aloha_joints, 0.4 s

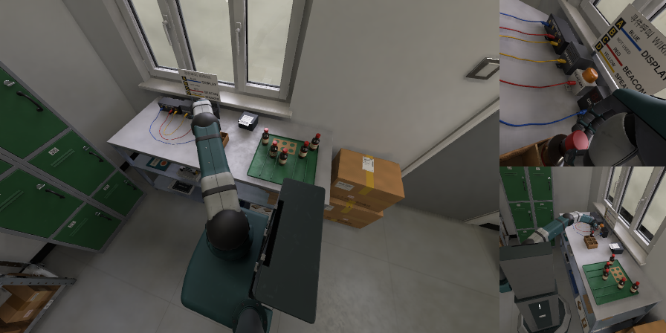R joints 55 72 46 25 0, 514 -633 873, 0 0 -100, 57 -82 0, 20, tips 15 29 124, 24 64 125, 6 63 125. Torso joints 664. Base. Head -72 54. Camera -37 104 1606, 18 -55 -81, -95 -32 0
[0.967, 1.263, 0.795, 0.438, -0.006, 0.21, 0.015, 0.029, 0.124, 0.024, 0.064, 0.125, 0.006, 0.063, 0.125, 0.664, 0.000, 0.000, 0.000, -1.249, 0.949]

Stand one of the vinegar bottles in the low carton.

[0.967, 1.268, 0.789, 0.440, -0.006, 0.23, 0.015, 0.027, 0.124, 0.024, 0.066, 0.125, 0.007, 0.065, 0.125, 0.664, 0.000, 0.000, 0.000, -1.248, 0.949]
